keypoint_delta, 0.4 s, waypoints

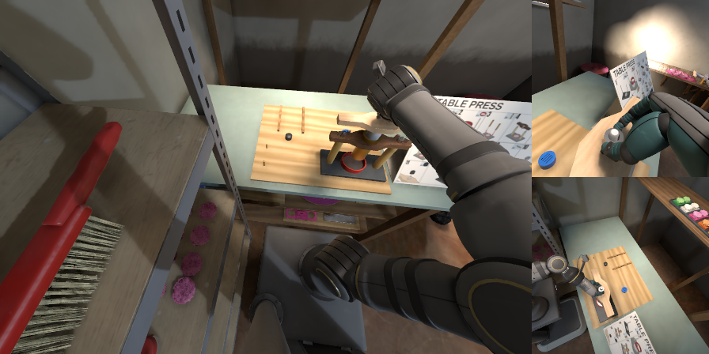R 337 338 398, 5 84 55, 100 -3 -4, 12, tips 14 21 105, 12 55 106, 6 37 55. Base. Camera 1393, 0 86 51, 100 0 0

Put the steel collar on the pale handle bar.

R500504499511499500487500501t500503499i501496499m500500500 B500500500
